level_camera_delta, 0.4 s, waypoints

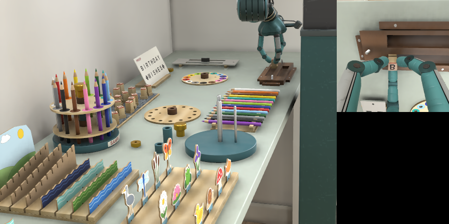R 353 469 1981, 6 100 3, -76 7 -65, 17, tips 0 -18 152, 14 8 152, -13 8 152. Base. Camera 515, -2 31 95, 100 6 0

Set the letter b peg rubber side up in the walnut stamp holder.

R503504503495500504484t500508496i493492495m505497498 B500500500
